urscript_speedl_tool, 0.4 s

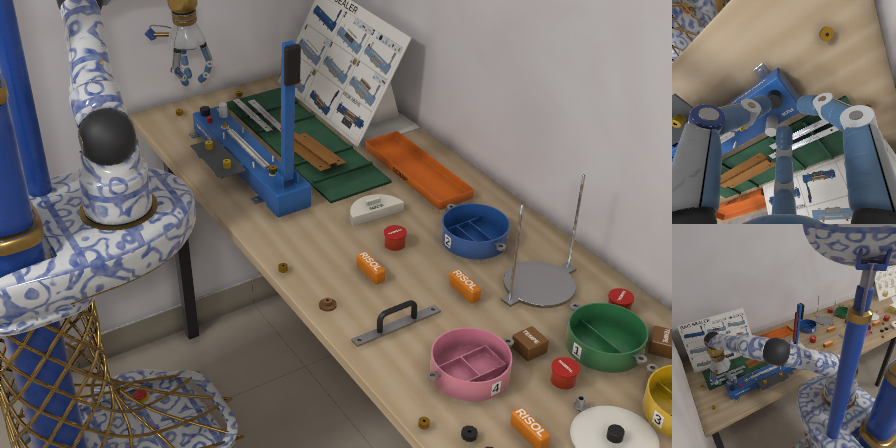R -367 1097 2192, 2 100 1, 56 -2 83, 30, tips 0 -23 146, 20 11 146, -20 12 146. Base. Camera 1245, 0 58 82, 100 0 0

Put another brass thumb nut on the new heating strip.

speedl(in_tool([0.154, 0.072, 0.119, 0.03, 0.02, -1.49]), a=5)
rq_move(201)
set_thumb([0.000, 0.000, 0.000])
set_index([0.000, 0.000, 0.000])
set_middle([0.000, 0.000, 0.000])
set_base([0.000, 0.000, 0.000])
